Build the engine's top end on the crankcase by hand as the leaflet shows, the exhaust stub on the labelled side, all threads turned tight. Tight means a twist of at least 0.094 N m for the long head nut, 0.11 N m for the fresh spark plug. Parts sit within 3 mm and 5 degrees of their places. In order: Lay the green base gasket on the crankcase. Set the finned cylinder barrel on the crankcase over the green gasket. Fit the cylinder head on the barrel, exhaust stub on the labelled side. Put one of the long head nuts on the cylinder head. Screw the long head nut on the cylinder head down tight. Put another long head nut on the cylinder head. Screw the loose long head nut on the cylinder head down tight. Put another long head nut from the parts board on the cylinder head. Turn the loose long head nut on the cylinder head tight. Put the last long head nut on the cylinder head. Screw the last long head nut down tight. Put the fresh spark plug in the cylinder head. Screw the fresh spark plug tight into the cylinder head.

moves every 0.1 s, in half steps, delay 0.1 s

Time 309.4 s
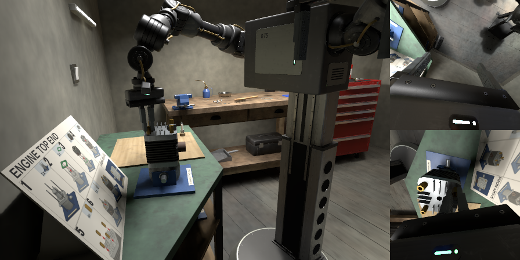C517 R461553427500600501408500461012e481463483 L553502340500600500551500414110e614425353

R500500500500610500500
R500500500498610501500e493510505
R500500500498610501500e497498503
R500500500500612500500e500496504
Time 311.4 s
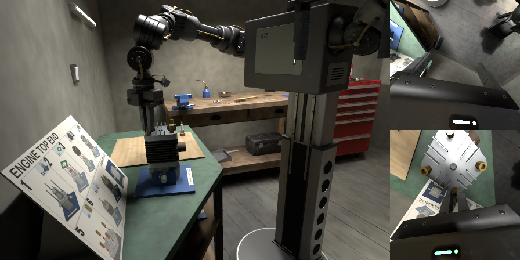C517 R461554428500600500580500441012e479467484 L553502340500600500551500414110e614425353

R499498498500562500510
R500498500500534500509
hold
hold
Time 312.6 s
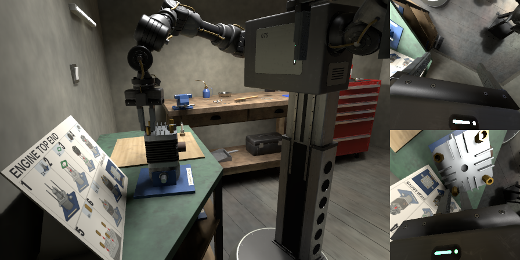C517 R461553427500600500600500504021e481463484 L553502340500600500551500414110e614425353

R500500500500388500500e505492496
R501500502500390500500e498502501
R501498504500388500500e496504501
R501498502500388500500e500500500
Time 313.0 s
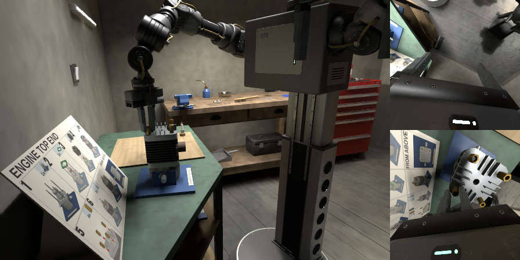C517 R460553427500600500564500577021e482461483 L553502340500600500551500414110e614425353

R500500500500390500500e502500499
R500500500500390500500e500502500
R500500500500390500500e498504501
R498500501500388500500
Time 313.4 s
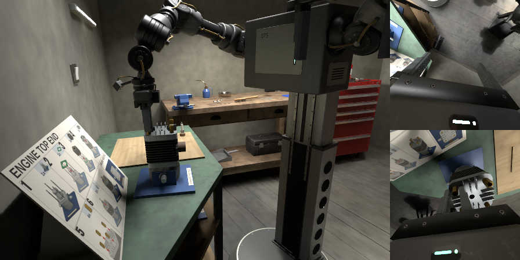C517 R461553427500600500486500599021e482461483 L553502340500600500551500414110e614425353

R498500501500388500500e502496499
R501498502500390500500e497504503
R501500502500390500500e497506503
R500500500500388500500e499502503
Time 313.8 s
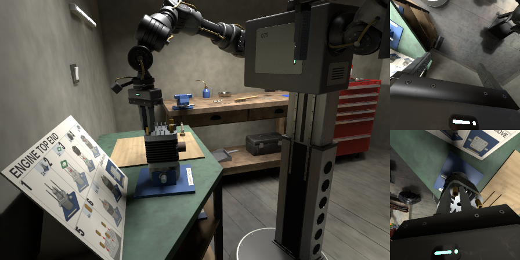C517 R461553427500600500417500555021e482461483 L553502340500600500551500414110e614425353

R500500500500390500500
R500500500500390500500e502496499
R500500500500388500500e498504501
R500500500499388498500e497504503
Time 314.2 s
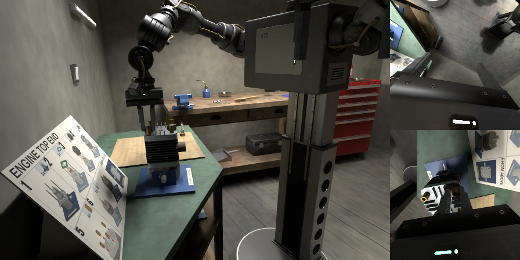C517 R461553427500600500403500476021e482461483 L553502340500600500551500414110e614425353

R499500503500392500500e498502501
R499500503500410500500
R500500500500436500500
R502498499500466500500
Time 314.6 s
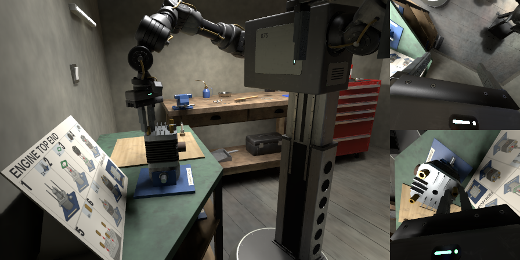C517 R460553428500600500443500418021e482461483 L553502340500600500551500414110e614425353

R500498500500488500500
hold
R500500500500500500479
hold
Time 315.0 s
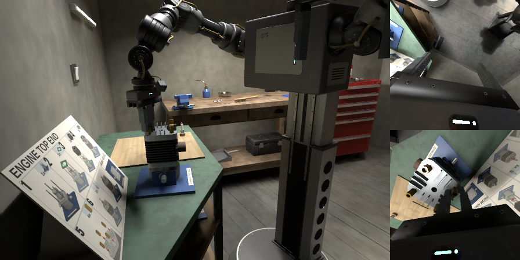C517 R460553427500600500452500412021e483460483 L553502340500600500551500414110e614425353

hold
R500500500
hold
hold
R500500500500542500500
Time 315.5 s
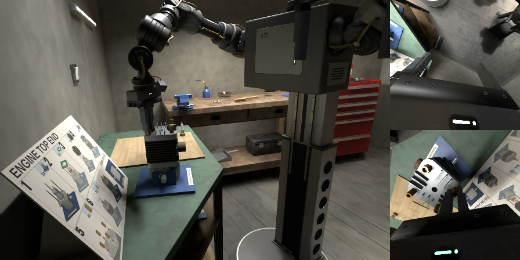C517 R461553428500600500452500412012e483460483 L553502340500600500551500414110e614425353

R500500500500584500500
R500500500500600500500
R500500500500600500500
R500500500500598500500
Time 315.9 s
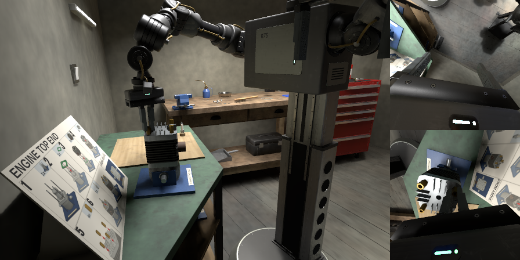C517 R461553428500600500411500454012e481463483 L553502340500600500551500414110e614425353

R500500500500598500500
R500500500500600500500e494514502
R500500500500600500500e499500503
R500500500500600500500
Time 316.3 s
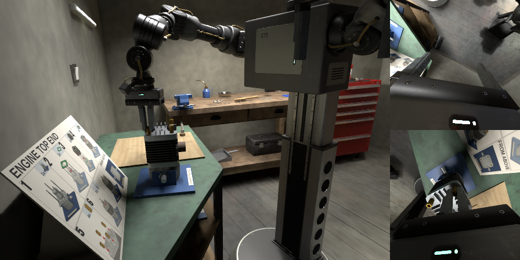C517 R461553428500600500403500526012e479467484 L553502340500600500551500414110e614425353

R500500500500598500500e499500503
R500500500500598500500
R500500500500598500500e500500500
R500500500500600500500e502494499
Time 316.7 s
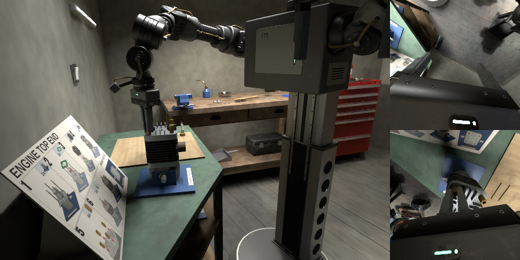C517 R461553428500600500447500585012e479468484 L553502340500600500551500414110e614425353

R500500500500600500500e501498497
R500500500500600500500e498504501
R500500500500600500500e500500500
R500500500500600500500e502494499
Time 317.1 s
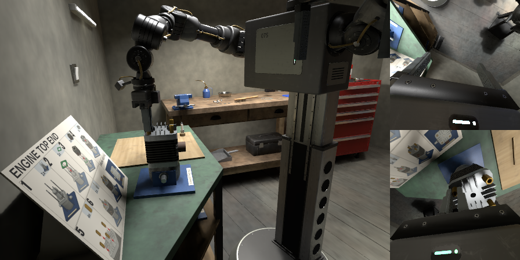C517 R461553428500600500518500598012e479468484 L553502340500600500551500414110e614425353

R500500500500600500500
R500500500500598500500e499504498
R500500500500600500500e501500497
R500500500500600500500e501500497
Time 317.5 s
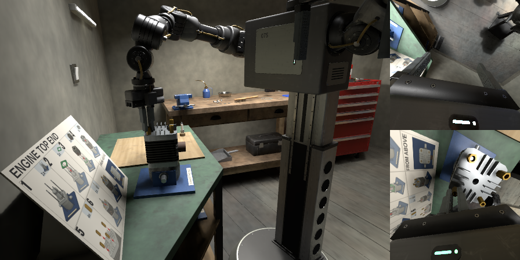C517 R461553428500600500580500560012e479468484 L553502340500600500551500414110e614425353

R500498500500594500500e503494497
R500498500500566500500
R500498500500540500500
R500498500500528500500
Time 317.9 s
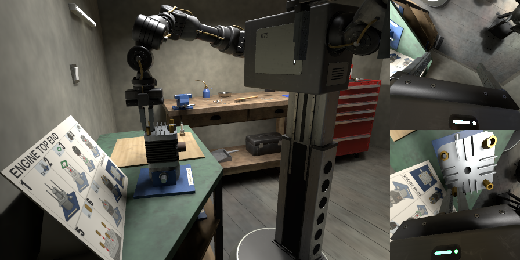C517 R461553428500600500600500505012e479467484 L553502340500600500551500414110e614425353

R500498500500526500500
R500498500500526500500e503494497
R500498500500524500500
R500498500500524500500e503494497
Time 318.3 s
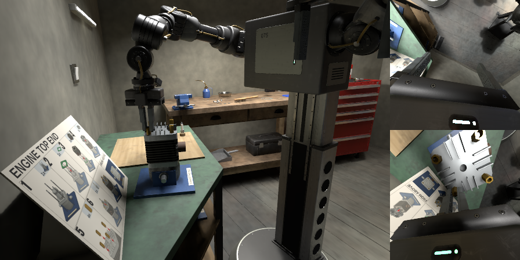C517 R461553428500600500599500486012e479468484 L553502340500600500551500414110e614425353

R500498500500524500500
R500498500500520500500
R500498500500512500500
R500500500500498500500
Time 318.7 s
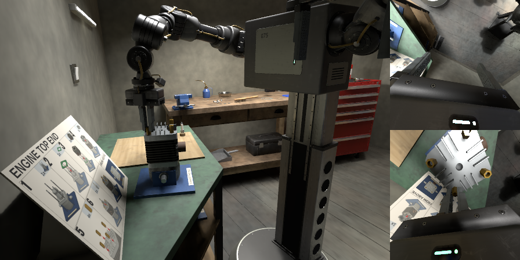C517 R461553428500600500596500471012e479467484 L553502340500600500551500414110e614425353

hold
hold
hold
hold
R500500500500508500500
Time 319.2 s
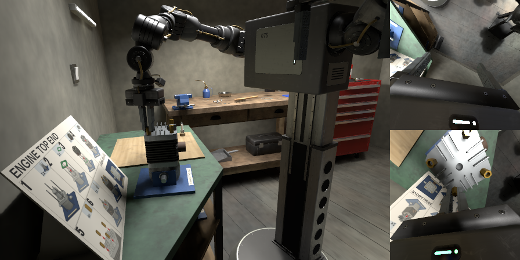C517 R461553428500600500596500472012e479468484 L553502340500600500551500414110e614425353

R500500500500516500500
R500500500500520500500e501496502
R500500500500520500500
R500500500500514500500
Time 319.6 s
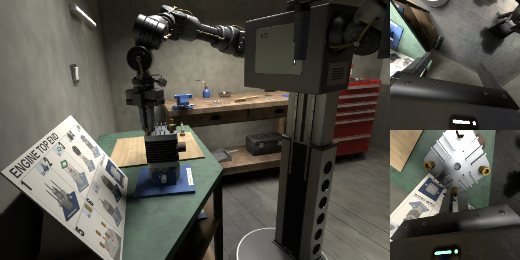C517 R461553428500600500593500462012e479467484 L553502340500600500551500414110e614425353

hold
hold
R500500500500502500510
R500500500500502500509
Re502494499
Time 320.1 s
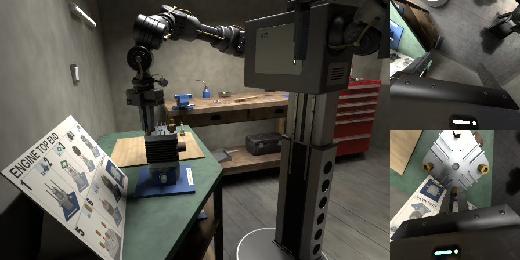C517 R461553428500600500591500459012e479468484 L553502340500600500551500414110e614425353

hold
hold
hold
R503476501
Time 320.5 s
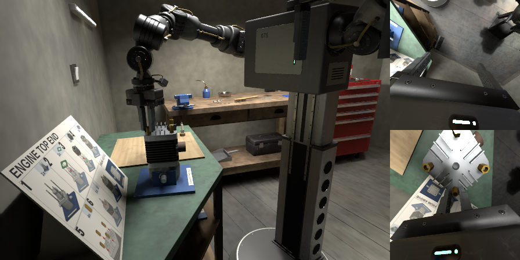C517 R460553428500600500591500458021e479467484 L553502340500600500551500414110e614425353

R503454507500494500519
R506446532500474500500
R509454561500454500500
R511472584500438500500
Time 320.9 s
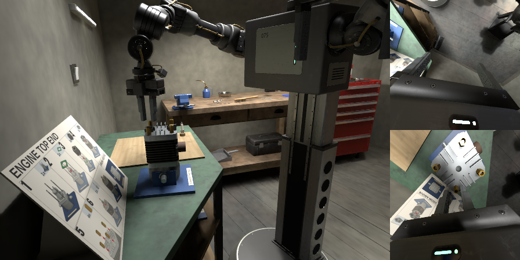C517 R461545432499600500595500470034e479461488 L553503340500600500551500414110e614425353

R511494594500428500500e471464591
R512506596501426497500e477470589
R514510596501426497500
R514514591500426500500
